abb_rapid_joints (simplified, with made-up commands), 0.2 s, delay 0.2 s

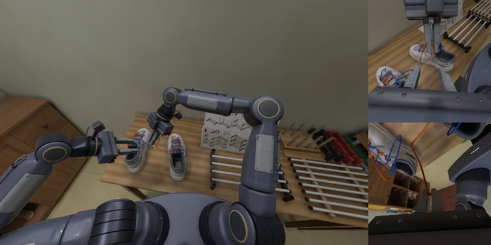R joints -1 57 62 85 -24 70 112, 348 146 1072, -41 47 -78, -73 -68 -4, 8. L joints 101 65 133 130 -43 68 -22, 312 215 1090, 40 -63 -66, -86 -50 -4, 40. Torso joints 526. Base. Head 0 49. Camera 50 2 1537, 66 0 -75, 0 -100 0
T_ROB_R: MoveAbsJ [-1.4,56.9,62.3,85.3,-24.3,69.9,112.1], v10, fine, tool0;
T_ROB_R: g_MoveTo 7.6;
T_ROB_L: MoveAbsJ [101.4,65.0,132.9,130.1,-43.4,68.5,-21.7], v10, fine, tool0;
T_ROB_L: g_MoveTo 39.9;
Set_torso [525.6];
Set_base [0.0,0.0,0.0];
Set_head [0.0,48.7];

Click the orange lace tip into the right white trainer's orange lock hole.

T_ROB_R: MoveAbsJ [-7.8,57.4,58.9,80.3,-31.2,80.7,104.0], v150, fine, tool0;
T_ROB_R: g_MoveTo 0.0;
T_ROB_L: MoveAbsJ [89.7,55.8,125.9,119.9,-42.3,79.2,-30.4], v300, fine, tool0;
Set_base [-0.1,0.0,0.0];
